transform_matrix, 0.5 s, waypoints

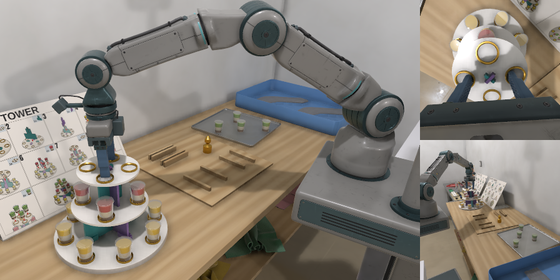R 570 412 205, -4 -3 -100, 55 -83 1, 69. Camera 30 962 630, 41 -81 -43, -88 -47 6
matrix: 0.832 0.553 -0.039 0.570 0.552 -0.833 -0.033 0.412 -0.051 0.006 -0.999 0.205; gripper: 0.069

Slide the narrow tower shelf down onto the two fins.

matrix: 0.832 0.553 -0.039 0.570 0.552 -0.833 -0.033 0.412 -0.050 0.006 -0.999 0.190; gripper: 0.059
